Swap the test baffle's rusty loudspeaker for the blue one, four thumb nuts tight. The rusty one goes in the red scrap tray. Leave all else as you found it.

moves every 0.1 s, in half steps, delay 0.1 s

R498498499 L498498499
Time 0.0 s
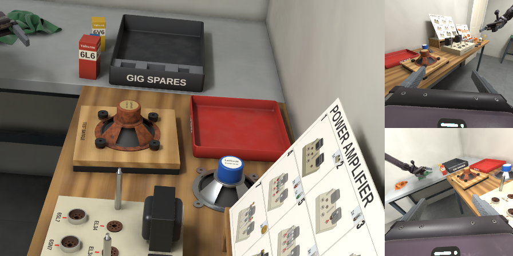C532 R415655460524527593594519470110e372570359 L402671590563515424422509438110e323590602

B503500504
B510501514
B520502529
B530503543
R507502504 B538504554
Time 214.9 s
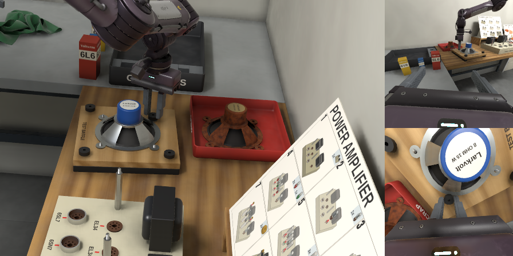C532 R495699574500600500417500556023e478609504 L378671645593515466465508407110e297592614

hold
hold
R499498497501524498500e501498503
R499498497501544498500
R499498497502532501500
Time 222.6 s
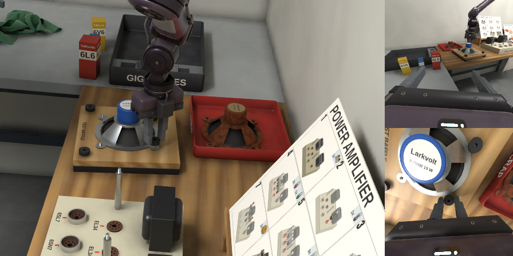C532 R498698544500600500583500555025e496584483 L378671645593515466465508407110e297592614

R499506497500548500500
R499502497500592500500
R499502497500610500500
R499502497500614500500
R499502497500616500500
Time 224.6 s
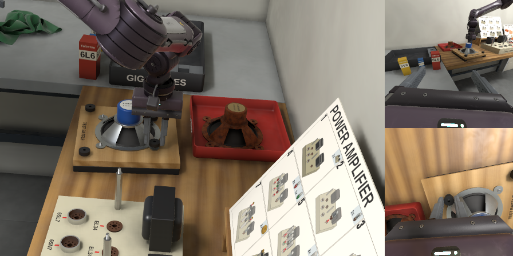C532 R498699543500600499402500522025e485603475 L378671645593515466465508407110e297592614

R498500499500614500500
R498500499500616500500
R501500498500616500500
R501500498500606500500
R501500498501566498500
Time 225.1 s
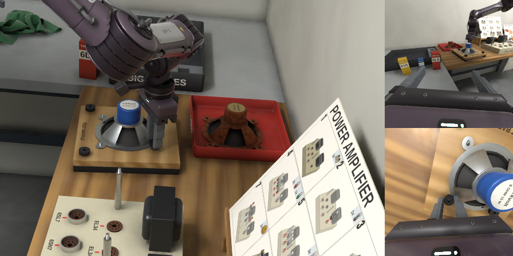C532 R498699543500600500465500594025e482607474 L378671645593515466465509407110e297592614

R501500498501524498500
hold
hold
R499500497500500500510
R499500497500500500506
hold
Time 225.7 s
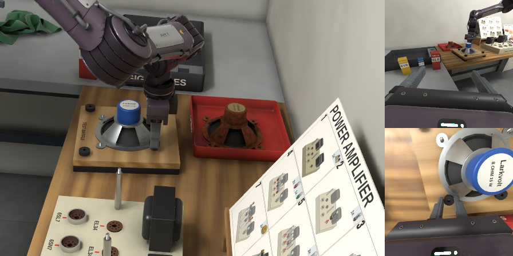C532 R498699543500600500494500600025e480609474 L378671645593515466465508407110e297592614

hold
R499498497500490500500
R501496498500450500500
R501494498500408500500
R499496497500390500500
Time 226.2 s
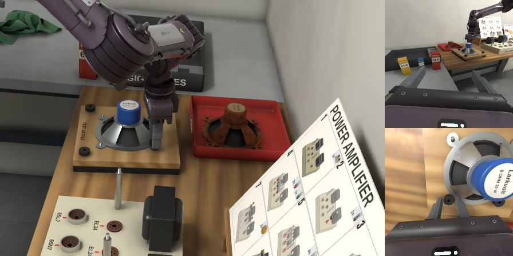C532 R498699543500600500458500591031e482607474 L378671645593515466465509407110e297592614

R499498497500386500500
R499498497500386500500e519476507
R499498497502386501500
R501498498500386500500
R499500497500386500500
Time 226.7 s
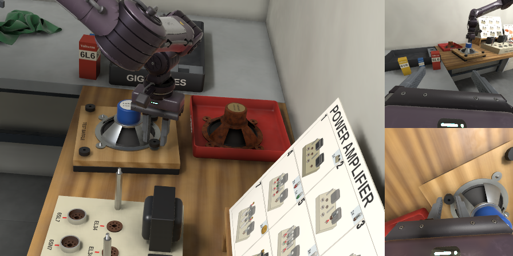C532 R498698543500600500400500505031e486601475 L378671645593515466465508407110e297592614

R498500499500386500500
R499498497500384500500
R499498497500384500500
R501500498500386500500
R499500497500386500500
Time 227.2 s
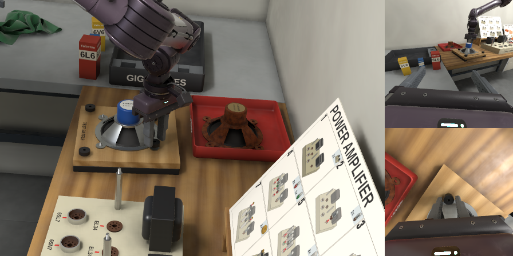C532 R498698543500600500449500414031e489597477 L378671645593515466465509407110e297592614

R499498497500386500500
R499498497502386501500e513478513
R499500497502386501500
R501498498500386500500
R499498497500386500500
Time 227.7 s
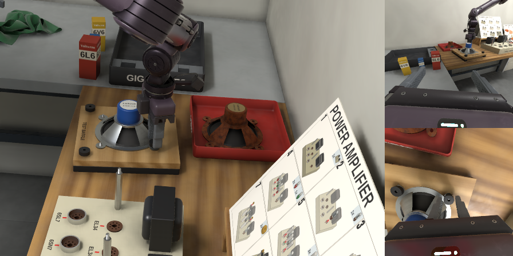C532 R498698543500600500553500415031e492592479 L378671645593515466465508407110e297592614

R498498499500384500500
R499500497500386500500
R498500499502386501500
R501500498502386501500
R499500497500386500500
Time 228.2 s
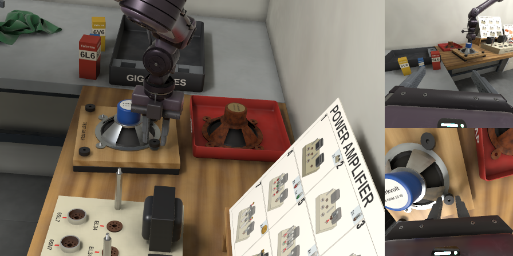C532 R498699543500600500600500507031e494587481 L378671645593515466465508407110e297592614

R499500497500394500500
R499500497500432500500
hold
hold
hold
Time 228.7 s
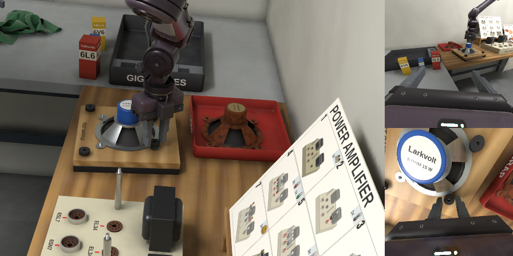C532 R498699543500600500583500556031e495585483 L378671645593515466465509407110e297592614

R501500498500500500486
R500500500
hold
hold
R499498497
hold
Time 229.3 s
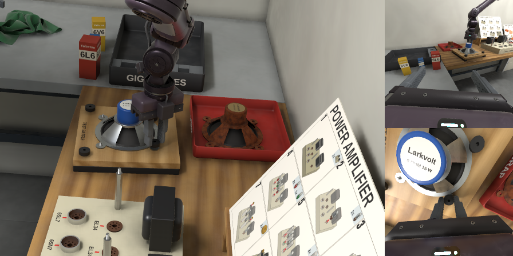C532 R498699543500600499583501556023e495585483 L378671645593515466465508407110e297592614

hold
R501498498500500500492
R501498498500526500500
R501498498501572498500
R501498498501604498500e496510495
R499498497500614500500
R499498497500616500500
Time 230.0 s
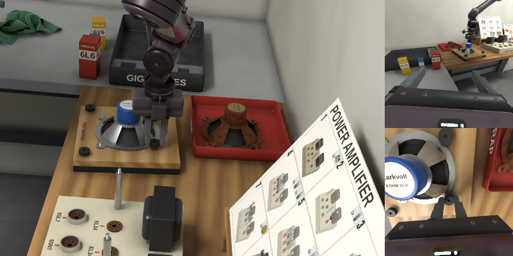C532 R498699543499600500600500491023e494588482 L378671645593515466465508407110e297592614

R499498497501616498500
R499498497501614498500
R499498497500614500500
R498498499500614500500
R498498499500614500500
